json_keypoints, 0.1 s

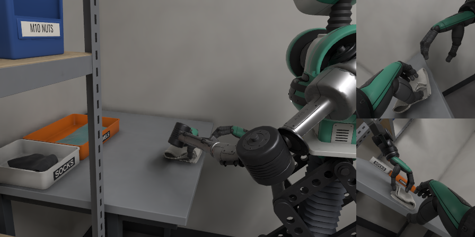R 327 -88 56, 74 -2 -67, 67 1 74, 60, tips 15 9 124, 21 84 125, 4 84 125, -13 85 121, -27 87 109. L 426 -44 45, 0 -47 -88, 0 88 -47, 39, tips 15 -20 125, 21 -74 125, 4 -74 126, -13 -74 122, -28 -76 109. Base. Camera 279 942 470, 20 -94 -29, -97 -22 5
{"right": {"points": [238.0, -86.2, 136.5, 300.1, -88.4, 26.3, 353.8, -87.9, 85.6], "thumb": [14.7, 9.2, 124.3], "index": [21.0, 84.2, 125.2], "middle": [3.8, 84.2, 125.5], "ring": [-12.9, 85.0, 121.5], "little": [-27.2, 87.1, 108.7]}, "left": {"points": [425.5, 12.2, 151.1, 425.9, -17.8, 31.2, 426.0, -70.1, 58.9], "thumb": [15.2, -19.7, 124.7], "index": [21.2, -74.2, 125.3], "middle": [3.6, -73.6, 125.7], "ring": [-12.7, -74.4, 121.6], "little": [-27.7, -75.9, 109.1]}, "base": [0.0, 0.0, 0.000]}

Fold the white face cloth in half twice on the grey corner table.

{"right": {"points": [238.0, -86.2, 136.5, 300.1, -88.3, 26.4, 353.8, -87.9, 85.6], "thumb": [14.7, 9.3, 124.3], "index": [21.0, 84.3, 125.2], "middle": [3.8, 84.3, 125.5], "ring": [-12.9, 85.1, 121.5], "little": [-27.1, 87.1, 108.7]}, "left": {"points": [426.0, 14.4, 149.8, 426.4, -20.3, 32.4, 426.5, -63.1, 55.1], "thumb": [15.2, -24.8, 124.7], "index": [21.2, -69.7, 125.3], "middle": [3.6, -67.6, 125.7], "ring": [-12.7, -70.1, 121.6], "little": [-27.7, -71.6, 109.1]}, "base": [-0.1, 0.0, 0.000]}
